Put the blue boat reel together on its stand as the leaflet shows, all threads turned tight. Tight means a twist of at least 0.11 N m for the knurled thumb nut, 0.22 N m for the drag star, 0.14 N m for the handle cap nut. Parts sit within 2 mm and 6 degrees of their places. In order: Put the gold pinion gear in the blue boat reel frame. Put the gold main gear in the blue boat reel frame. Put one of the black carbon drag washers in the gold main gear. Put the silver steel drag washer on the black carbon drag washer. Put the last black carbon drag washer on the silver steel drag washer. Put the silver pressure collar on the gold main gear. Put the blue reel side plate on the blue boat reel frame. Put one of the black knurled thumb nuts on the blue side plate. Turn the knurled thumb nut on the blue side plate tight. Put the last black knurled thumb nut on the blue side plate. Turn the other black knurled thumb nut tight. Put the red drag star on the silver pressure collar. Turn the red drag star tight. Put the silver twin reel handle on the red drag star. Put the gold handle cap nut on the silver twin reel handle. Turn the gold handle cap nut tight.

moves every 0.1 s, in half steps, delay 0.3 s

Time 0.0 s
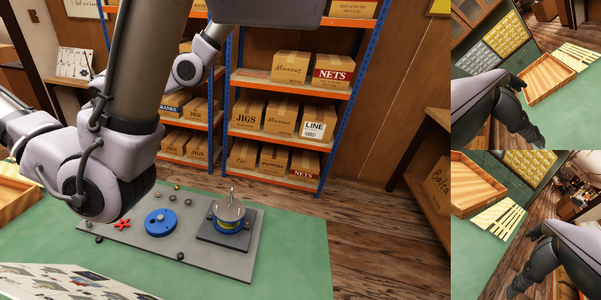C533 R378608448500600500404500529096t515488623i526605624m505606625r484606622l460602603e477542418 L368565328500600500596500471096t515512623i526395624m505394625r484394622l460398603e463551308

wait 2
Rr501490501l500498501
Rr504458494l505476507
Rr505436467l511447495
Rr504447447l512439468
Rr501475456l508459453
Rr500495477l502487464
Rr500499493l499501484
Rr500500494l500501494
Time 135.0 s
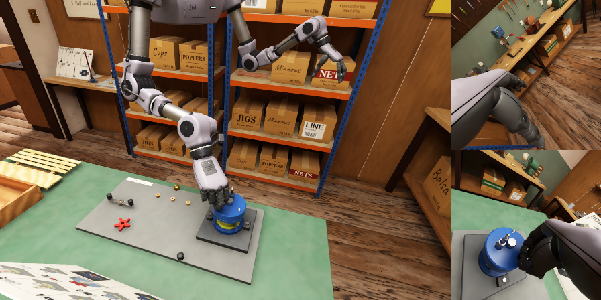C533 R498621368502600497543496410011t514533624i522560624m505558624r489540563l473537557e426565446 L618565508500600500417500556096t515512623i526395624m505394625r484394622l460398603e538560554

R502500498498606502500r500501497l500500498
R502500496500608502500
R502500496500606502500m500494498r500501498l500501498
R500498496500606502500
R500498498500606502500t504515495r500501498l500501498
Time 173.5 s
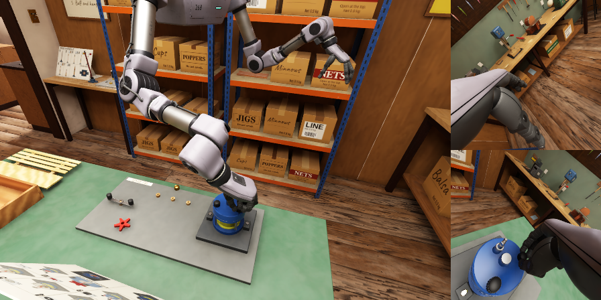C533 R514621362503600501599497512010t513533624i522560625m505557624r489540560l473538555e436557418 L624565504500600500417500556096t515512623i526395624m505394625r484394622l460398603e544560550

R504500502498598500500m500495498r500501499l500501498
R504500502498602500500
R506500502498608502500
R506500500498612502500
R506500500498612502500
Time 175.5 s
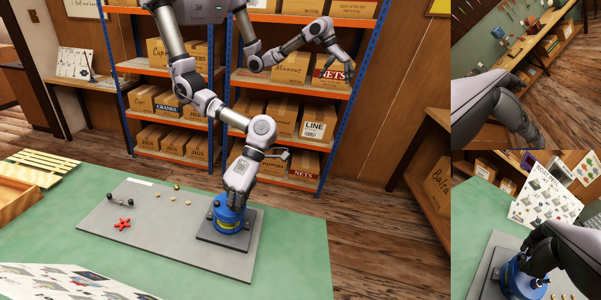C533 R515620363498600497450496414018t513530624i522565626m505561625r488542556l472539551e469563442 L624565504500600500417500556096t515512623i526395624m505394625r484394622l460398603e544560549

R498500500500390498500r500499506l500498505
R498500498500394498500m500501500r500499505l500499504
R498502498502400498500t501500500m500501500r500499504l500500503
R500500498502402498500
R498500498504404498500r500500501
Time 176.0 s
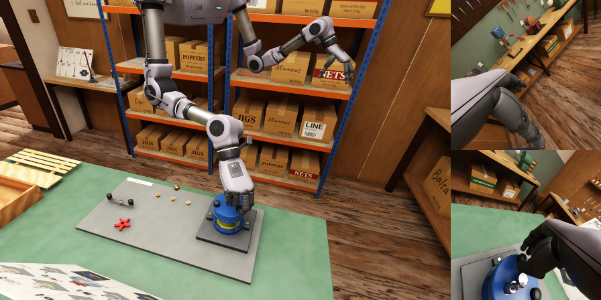C533 R515620363500600496540496408021t514529624i522565625m505564625r488541561l473538555e443566443 L624565504500600500417500556096t515512623i526395624m505394625r484394622l460398603e544560550

R498500500504402500500r500500501l500500501
R500500498504400500500
R500502496504396500500
R500502496504394500500t500502500i500498500m500498500
R500502498504408500500t500505500i500495500m500495500
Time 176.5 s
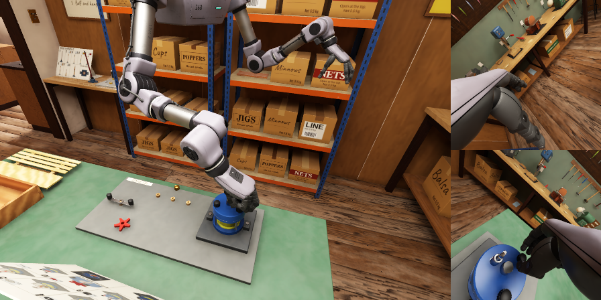C533 R514620363503600498599496488022t515529624i522565625m505565625r489540565l473538559e434559422 L624565504500600500417500556096t515512623i526395624m505394625r484394622l460398603e544560549

R502502502506426500500
R500502504504460500500t500505500i499495500m500495500
R500498502504486500500t500503499i500498499m500499499
Rt500510497i500496498m500497498r500500498l500500498
R502500502502500502500t501516494i499493497m500495497r500500497
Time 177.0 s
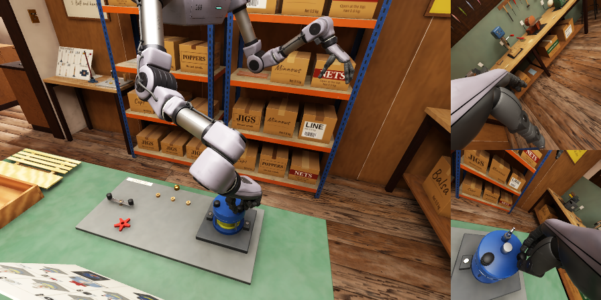C533 R514621362504600502573496568015t515531625i522562626m505561625r489540566l473538560e455550407 L624565504500600500417500556096t515512623i526395624m505394625r484394622l460398603e544560549

Rt502517494i499492497l500500497
Ri499492498m500494498r500500497
R502500502500506500500r500500497l500500498
R504500502500528500500l500500498
R504500502500556500500r500500497l500500498
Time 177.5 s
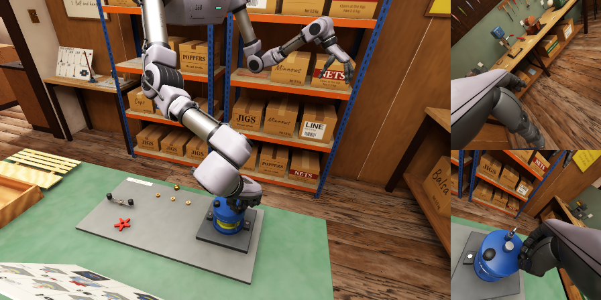C533 R514621363503600503569496573011t515533624i522560625m505559624r489540563l473538557e458549405 L624565504500600500417500556096t515512623i526395624m505394625r484394622l460398603e544560549

R502500502500584500500l500500498
R502500502500602498500r500501497l500501498
R502500504500606496500
R504500504498604498500
R504500502498600498500r500501499l500501498
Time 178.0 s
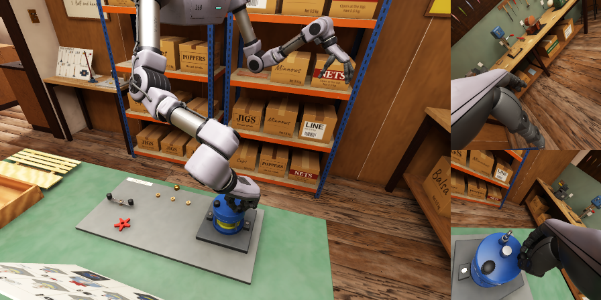C533 R514621363503600501591497541011t515533624i522560625m505558624r489540559l473538554e445554411 L624565504500600500417500556096t515512623i526395624m505394625r484394622l460398603e544560550

R504500502498598498500
R504498502498598498500
R504500500498598500500r500501499l500501499
R504500500498604500500
R506500500498610502500
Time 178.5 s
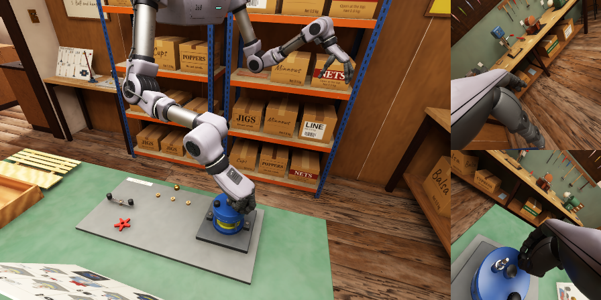C533 R514621363503600498586496449011t514533624i522560625m505559624r488541557l472539552e435563432 L624565504500600500417500556096t515512623i526395624m505394625r484394622l460398603e544560549

R504500500498610502500
R504498500498612502500
R504498498500612502500t504516495m500494497r500501500
R504500498500612502500
R504498498500612502500
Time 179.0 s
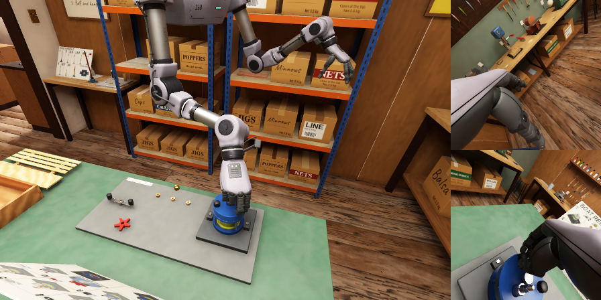C533 R514621363501600496505496400011t514534624i522560625m505559625r488542556l472540551e453566445 L624565504500600500417500556096t515512623i526395624m505394625r484394622l460398603e544560549

R502498498500610504500t503511497i499494498m500495498
R502498498502594504500t501504499i500498499m500498499
R502496500502568502500t499500500i500501500m500501500
R500494500502514502500t500499500
R500494500502458502500t500499500
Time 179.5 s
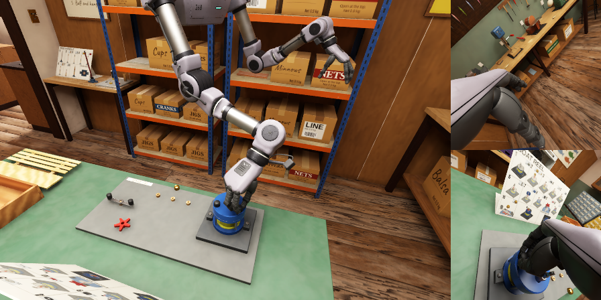C533 R515621363497600497416496446011t515534624i522560625m505559624r488543556l472540551e481557434 L624565504500600500417500556096t515512623i526395624m505394625r484394622l460398603e544560549

R500498502500420500500t500499500i500501500m500500499
R500498502500398500500t500497500i500503500m500503500
R500496502500388500500
R498496502500386500500
R496498502498386500500i500501500r500498504l500499504
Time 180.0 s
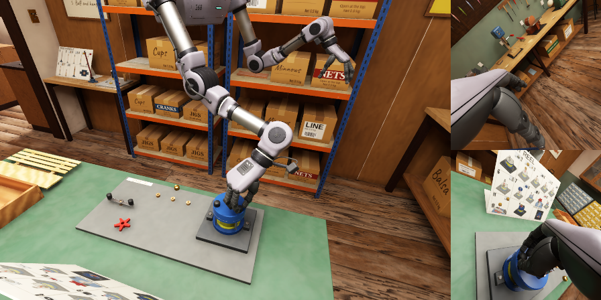C533 R515620362497600498419496442014t514532624i522562626m505561624r488543556l472540551e480557435 L624565504500600500417500556096t515512623i526395624m505394625r484394622l460398603e544560549

R498500500498390500500t500499500m500501500r500499505l501498505
R500502500500392498500r500499505l501498506
R498500498500392498500r500499505l500499505
R498500498500396498500m500501501r500499504
R498500498502400498500r500498504l500500502
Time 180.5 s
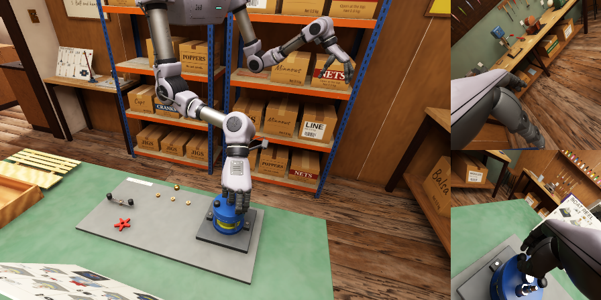C533 R515620363499600496511496401020t514530624i522565626m505564625r488542559l473539554e453567446 L624565504500600500417500556096t515512623i526395624m505394625r484394622l460398603e544560550

R500500498502402498500
R498500498502402498500l500500501
R498500498502404500500
R500500498504400500500
R500502496504396500500
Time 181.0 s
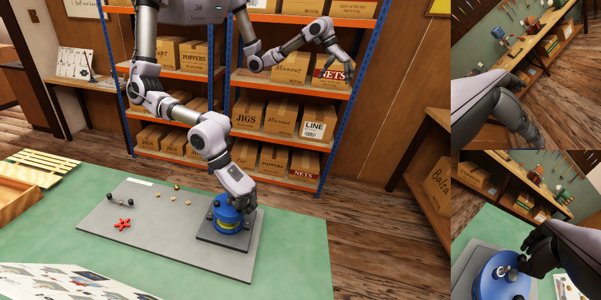C533 R515620363503600497588496453021t514529624i522565626m505566626r489540565l473538559e435563431 L624565504500600500417500556096t515512623i526395624m505394625r484394622l460398603e544560549

R500502496504394500500t501501501i500497500m500497500
R500502498504406500500t501504501i499494500m500494500
R502500500504426500500
R500500502504456500500t500504500i500495500m500495500
Rt500506498i500498499m500499499
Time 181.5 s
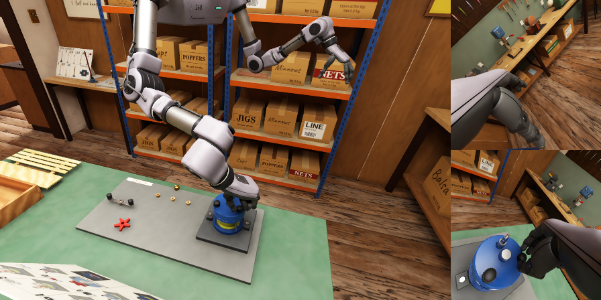C533 R514621363503600500590497544021t514529624i522565626m505565626r489540566l473538560e445554411 L624565504500600500417500556096t515512623i526395624m505394625r484394622l460398603e544560549

R500500502t500513496i500495498m500497498r500501498l500500497
Rt501515495i500494497m500496497r500500497
R502500502500504500500t502516494i499493497m500495497
R502500502500528500500i499493497r500500497l500500498
R502500502500558500500t502516495r500500497l500500498
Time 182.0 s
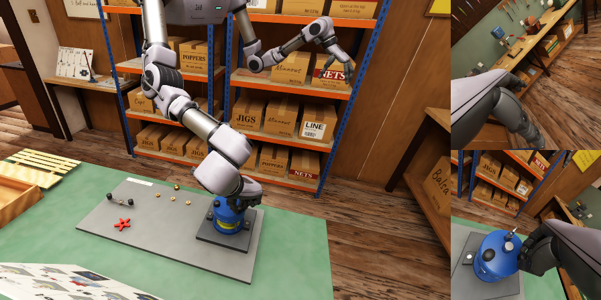C533 R514621363503600503569496572013t515532625i522560626m505559625r489540565l473538559e458549406 L624565504500600500417500556096t515512623i526395624m505394625r484394622l460398603e544560549

R502500502500584500500t502516495l500500498
R502500502500600498500r500500497l500500498
R502498502500604496500i499492498l500501498
R502498502500602496500
R504498502500602498500t503515495m500495498r500501498l500501498
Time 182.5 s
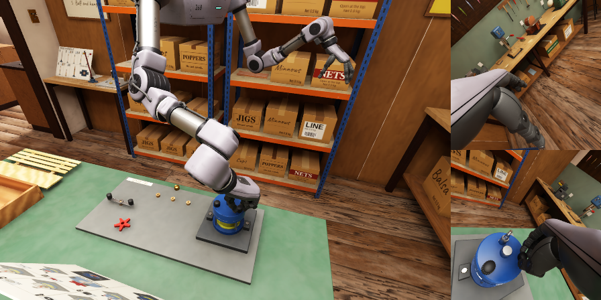C533 R514621363503600501591497540011t514533624i522560625m505558624r489540561l473538555e445554411 L624565504500600500417500556096t515512623i526395624m505394625r484394622l460398603e544560550

R504498502498600498500
R504498502498600498500
R504498500498600500500i499492497r500501499l500501499
R504500500498602502500
R504498500498608502500
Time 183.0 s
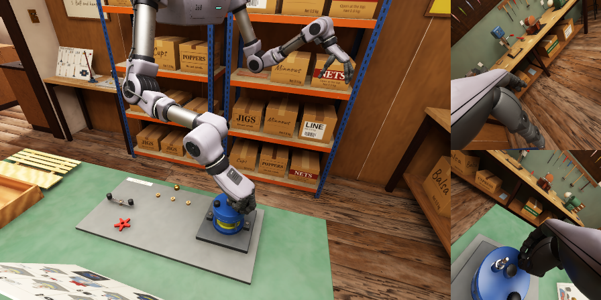C533 R514621363503600499586496449011t514533624i522560625m505559624r488541557l473539552e435563432 L624565504500600500417500556096t515512623i526395624m505394625r484394622l460398603e544560549

R504498500498612500500i499491497r500501499
R504498500498614500500
R504498498498614502500
R504498498498614502500
R504498498500612502500
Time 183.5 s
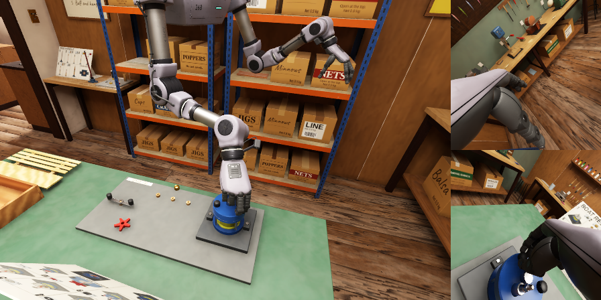C533 R514621363501600497506497400011t514534624i522560625m505559624r488542556l472540551e453566445 L624565504500600500417500556096t515512623i526395624m505394625r484394622l460398603e544560549

R502498498500610502500t503511497i499493498m500496499
R502496498500596502500t501504499i500498499m500499499
R500496500502568502500t500499500i500501500m500501500
R500494500502514502500
R500494500502458502500t500499500
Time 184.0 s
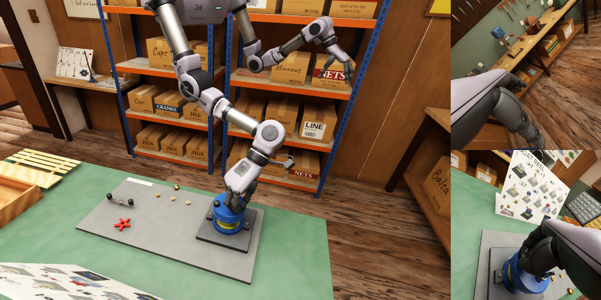C533 R515621363497600497416496446011t514534624i522560625m505559624r488543556l472540551e480557434 L624565504500600500417500556096t515512623i526395624m505394625r484394622l460398603e544560549

R500498504500418500500t500499500i500501500m500500499
R500498502500398500500t500497500i500503500m500503500
R498498502500390500500i500503500m500503500
R498498500498388500500r500500501
R498498500498388500500t500499500m500501500r500498505l500499504
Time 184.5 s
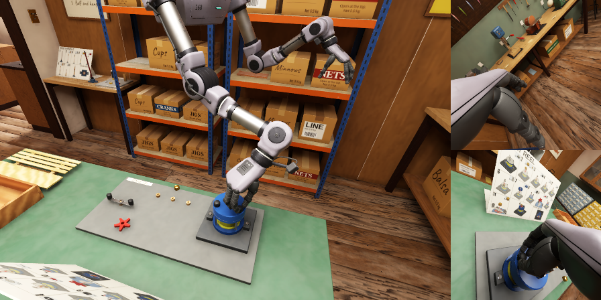C533 R515620363497600498419496442014t514532624i522562625m505561624r488543556l472540551e480557435 L624565504500600500417500556096t515512623i526395624m505394625r484394622l460398603e544560549

R498498500500390500500m500501501r500497506l501498505
R498500500500390498500t501499501m500501501r500497507l501498506
R498500498500390498500m500501501r500499506l500499504
R498498498500394498500t501499500m500501500l500500503
R500498498500400498500l500500502
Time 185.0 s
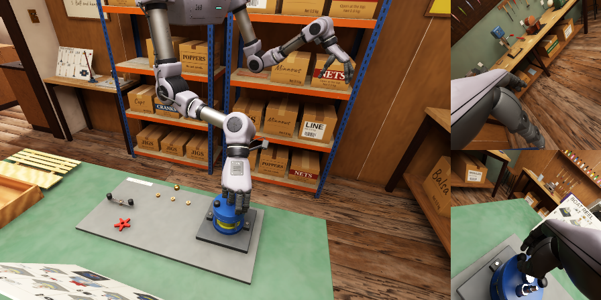C533 R515620363499600496500496400020t514530624i522565625m505564624r488541558l472539553e453567445 L624565504500600500417500556096t515512623i526395624m505394625r484394622l460398603e544560550

R500500498502402498500
R498500498504406498500
R500498498504402498500
R500498498502400498500
R500500496502396500500
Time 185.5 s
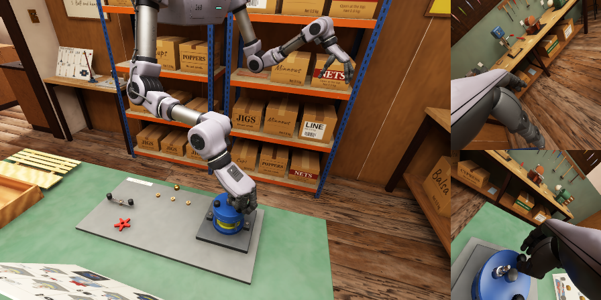C533 R515620363502600496584496445022t515529624i522565626m505565625r489540565l473538559e435563432 L624565504500600500417500556096t515512623i526395624m505394625r484394622l460398603e544560549

R500504496504396500500t500501500i500498500m500498500
R502502498504406498500t500504500i499494500m500495500
R502500500504428500500
R498502502504458502500t500504500i500495500m500495500
Rt500502499i500498499m500499499
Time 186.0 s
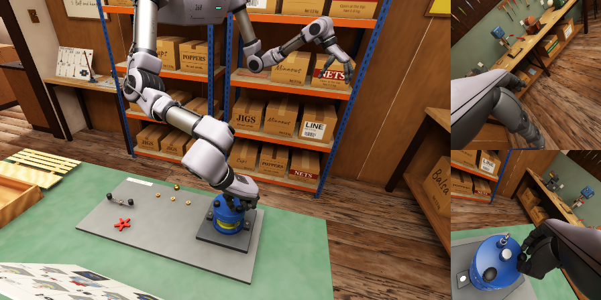C533 R514621363503600500589497545022t515528624i522565626m505565625r489540566l473538559e446554411 L624565504500600500417500556096t515512623i526395624m505394625r484394622l460398603e544560549

R500500502t501509497i500495498m500497498r500501498l500500498
Rt501515495i499492497m500495497r500500497
R502500502500500500500t501516495l500500497
Ri499492497m500495498r500500497
R502500502500516500500t502516495i499492497r500500497l500500498
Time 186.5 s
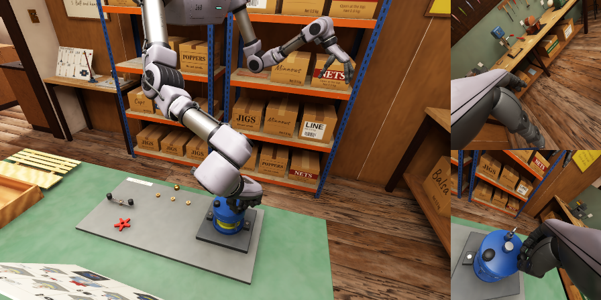C533 R514621363503600503569496572014t515531624i522560625m505560624r489540565l473538559e458549406 L624565504500600500417500556096t515512623i526395624m505394625r484394622l460398603e544560549

R502500500500542500500l500500498
R500500500500570500500t503516495r500500497l500500498
R500500502500594498500l500500498
R500500502500606498500
R502498502498606498500i499491497r500501498l500501498
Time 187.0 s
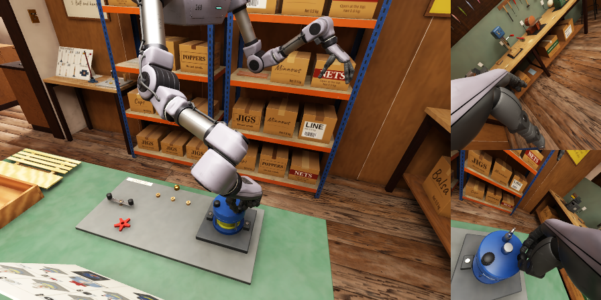C533 R514621363503600502579496561011t514532624i522559625m505557623r489540560l473538555e453551408 L624565504500600500417500556096t515512623i526395624m505394625r484394622l460398603e544560549

R504500502498600498500
R502500502498596498500
R504498502498596498500r500501499l500501499
R504500502498600500500
R504500502498602500500
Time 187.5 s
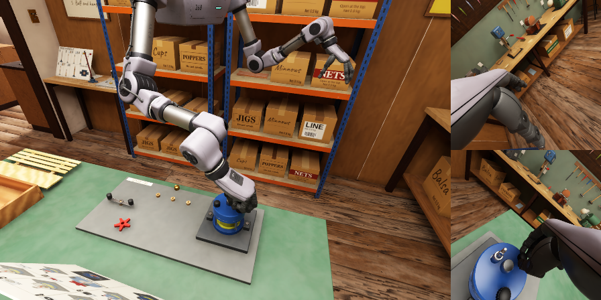C533 R514621363503600500598497483011t515533624i522560625m505558624r488541558l473538553e434560425 L624565504500600500417500556096t515512623i526395624m505394625r484394622l460398603e544560550

R504500500498606502500m500495498r500501499l500501499
R504500500498608502500
R504500500498612502500
R504500500498612502500
R504500500500612502500
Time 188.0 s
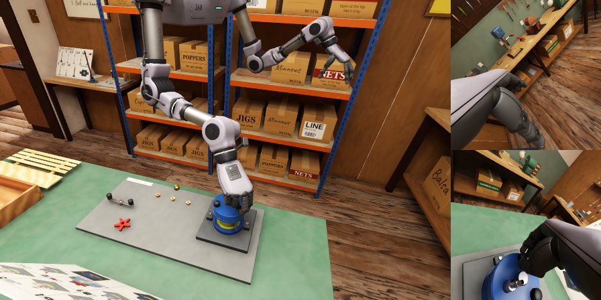C533 R514621363503600497545496411011t514533623i522560625m505559624r488542556l472539552e446567444 L624565504500600500417500556096t515512623i526395624m505394625r484394622l460398603e544560549

R502500498500614502500t504514496
R502500498502614504500
R502498500502602504500t502507498i500495499m500497499
R502496500502584502500t499500500i500500501m500500501
Ri500501500m500501500
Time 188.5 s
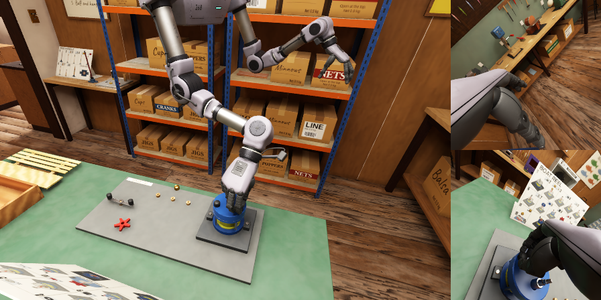C533 R514621363499600496436496423011t515533624i522560625m505559624r488543556l472540551e472561440 L624565504500600500417500556096t515512623i526395624m505394625r484394622l460398603e544560549

R500496500502486502500t499499500
R500496502502436502500t500499500i500500499m500500499
R500496502500406502500t500498499i500501499m500501499
R500496502500392500500t500498500i500502500m500502500
R498498502500390500500i500502500m500502500
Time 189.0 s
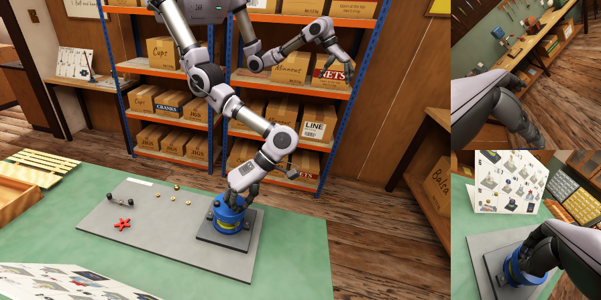C533 R515621362497600498405496468014t514532624i522562626m505561625r488543556l472540551e485553430 L624565503500600500417500556096t515512623i526395624m505394625r484394622l460398603e544560549

R498498500498386500500i500503500m500502500r500499503l500499502
R498500500498386500500t501499501m500502501r500498506l501498505
R498500500500388500500t501499501m500502501r500498508l501497506
R498500500500390498500t501499500m500502501r500498506l500498505
R498498500500394498500t500499500r500499504l500500504
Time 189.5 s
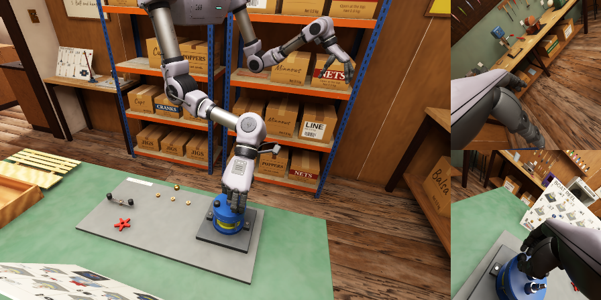C533 R515620363499600496478496402018t514530624i522564625m505563624r488543556l472540551e461565445 L624565504500600500417500556096t515512623i526395624m505394625r484394622l460398603e544560549

R498500498500398498500r500500503
R498500496500400498500
R498500498502402500500l500500501
R498498498502402500500
R500498498502400498500
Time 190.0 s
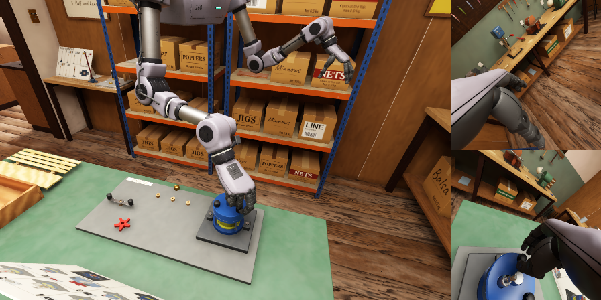C533 R515620363502600496571496430021t515529624i522565625m505565625r489540565l473538559e438565438 L624565504500600500417500556096t515512623i526395624m505394625r484394622l460398603e544560549

R498500496504396500500
R500504496504390500500
R502502498504398498500t500503500i500497500m500497500
R502502500504416500500t500505500i500496500m500495500
R500502502502442500500i500496500
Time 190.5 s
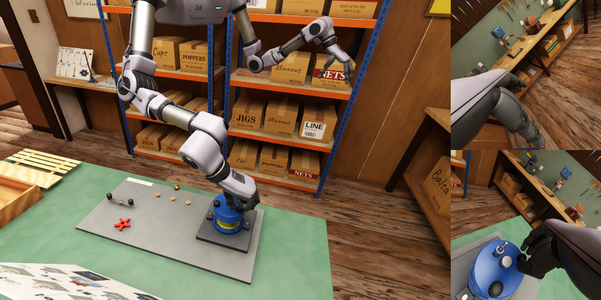C533 R514620363503600499599497516022t515529624i522565625m505565625r489540566l473538560e437556416 L624566504500600500417500556096t515512623i526395624m505394625r484394622l460398603e544560549

R500498502502474500500t500499500i500496500m500495500
R500500502t500502499i500501500m500499500
Rt500507498i500498499m500498499r500500499l500500499
Rt501514496i500496498m500496497r500500497l500500497
R500500500500516500500t502519495i499493498m500494497
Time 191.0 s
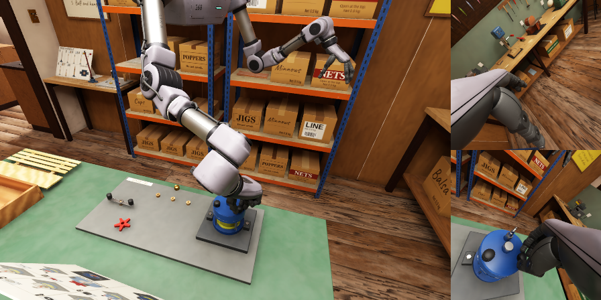C533 R514621363504600502569496572015t515531625i522561625m505560625r489540566l473538560e457549406 L624565504500600500417500556096t515512623i526395624m505394625r484394622l460398603e544560549

R502500500500542500500r500500497
R500500502500570500500i499493498r500500497l500500498
R502500502500594500500l500500498
R502500502500604498500m500494498r500500497l500500498
R502500502500606496500r500501497l500500498
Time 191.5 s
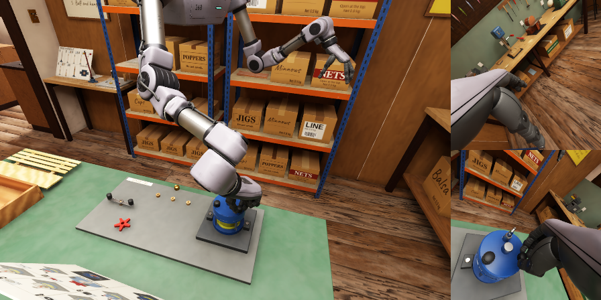C533 R514621363503600502579496562011t515533624i522560625m505558624r489540563l473538557e453551408 L624565504500600500417500556096t515512623i526395624m505394625r484394622l460398603e544560549

R504500502498602498500
R504500502498598498500r500501497l500501498
R504500502498598498500
R504500500498596500500
R504502500498598502500r500501499l500501498
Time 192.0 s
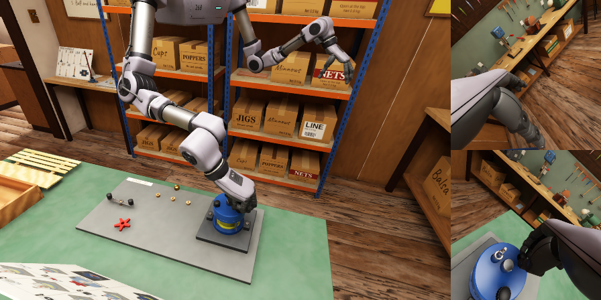C533 R514621363503600500597497474011t514533624i522560625m505558625r488541559l473538554e434560425 L624565504500600500417500556096t515512623i526395624m505394625r484394622l460398603e544560550

R504502500498606502500
R504500500498610502500
R504500500498612502500
R504502498498614502500
R502502498500612504500
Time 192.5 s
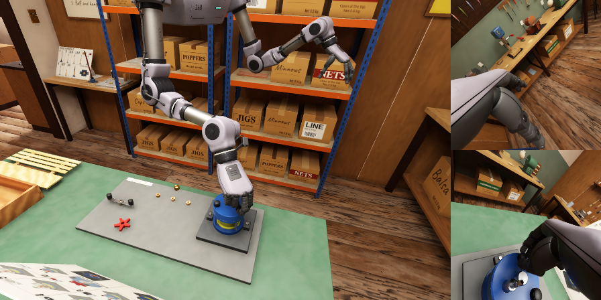C533 R514621363502600497536496407011t514533624i522560625m505558625r488542556l472539551e446567444 L624565504500600500417500556096t515512623i526395624m505394625r484394622l460398603e544560549

R502500498500612504500
R502500498500612502500
R502498498500604502500t502508498i500497499m500497499
R500498498502584504500t500499500i500499500m500499500
R500498500i500501500m500501500
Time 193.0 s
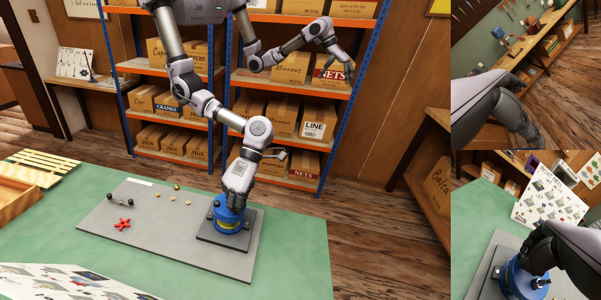C533 R515621363499600497445496416011t514534624i522560625m505559625r488543556l472539551e472561440 L624565504500600500417500556096t515512623i526395624m505394625r484394622l460398603e544560549

R500496500502486502500t500499500
R500498502502436500500t500499500i500501500m500500499
R498498502500406500500i500501500m500501500
R498496502500392500500t500496500i500504500m500504500
R500496502500386502500i500503500m500504500
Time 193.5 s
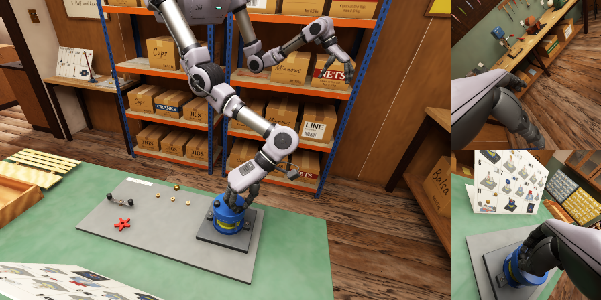C533 R515621362496600498407496463014t514532624i522561625m505561625r488543556l472539551e486552430 L624565503500600500417500556096t515512623i526395624m505394625r484394622l460398603e544560549

R498498500498386500500t501497500r500499503l500499503
R498500500498386500500r500499505l500499504
R496500500500390500500m500501500r500499505l500498506
R498500500500390498500r500499506l500499505
R498500498500394498500r500499505l500499504
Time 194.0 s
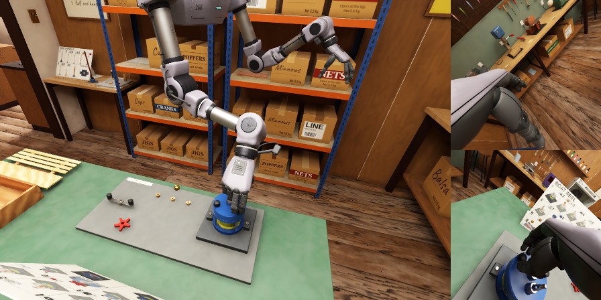C533 R515620363499600496479496402021t514528624i522565625m505564625r488542556l472539551e461565445 L624565504500600500417500556096t515512623i526395624m505394625r484394622l460398603e544560549

R498500498500398498500r500499504
R500498498502402498500l500500502
R498500498502404498500
R498500498502402498500
R498500498502400500500
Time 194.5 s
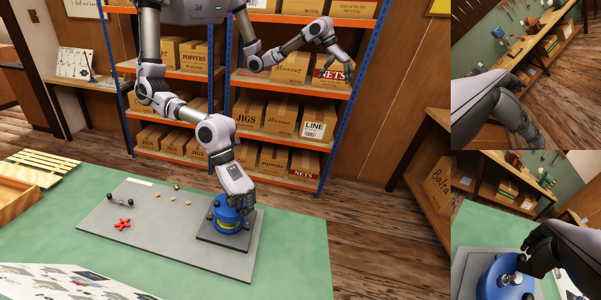C533 R514620363502600496565496424022t515528624i522565625m505565625r489541564l473537558e438565438 L624565504500600500417500556096t515512623i526395624m505394625r484394622l460398603e544560549

R500500496502398500500
R500502496504392500500
R500502498504400500500t500504500i500498500m500497500
R502502500504416500500t500505500i500496500m500496500
R502502502504444500500t500505500m500496500
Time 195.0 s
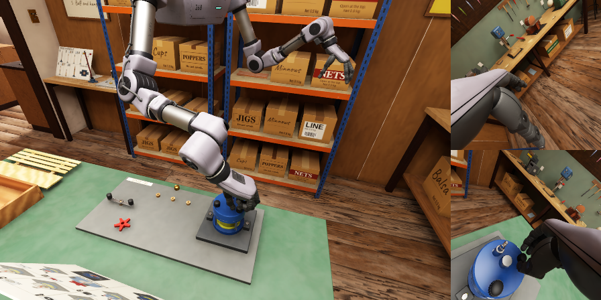C533 R514621363503600499600497507022t515528624i522565625m505565625r489540566l473537560e438556416 L624565504500600500417500556096t515512623i526395624m505394625r484394622l460398603e544560549

R500500502502474500500t501500500i500496500m500495500
Ri500496500m500495500
Rt500505499i500499500m500499500
Rt501512497i500498499m500498498r500500498l500500498
R500500500500514500500t502521493i500494497m500495496r500500497
